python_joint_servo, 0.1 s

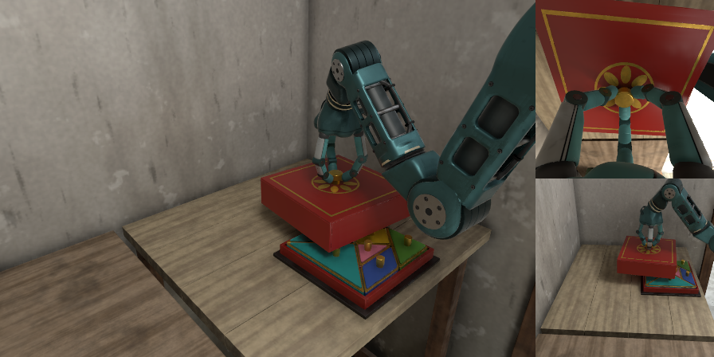R joints -19 13 126 -17 -101 -162, 444 94 151, 1 1 -100, -99 14 -1, 23, tips 0 -20 152, 17 10 151, -17 10 152. Torso joints 677. Base. Camera -234 417 489, 88 -23 -42, -27 -96 -3
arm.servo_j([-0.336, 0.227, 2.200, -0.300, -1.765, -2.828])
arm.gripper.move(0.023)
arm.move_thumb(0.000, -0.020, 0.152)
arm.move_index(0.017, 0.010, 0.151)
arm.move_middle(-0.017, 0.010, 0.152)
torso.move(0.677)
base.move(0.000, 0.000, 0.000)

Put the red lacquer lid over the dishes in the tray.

arm.servo_j([-0.373, 0.123, 2.357, -0.293, -1.819, -2.866])
arm.gripper.move(0.008)
arm.move_thumb(0.000, -0.003, 0.143)
arm.move_index(-0.001, 0.000, 0.141)
arm.move_middle(0.002, -0.001, 0.141)
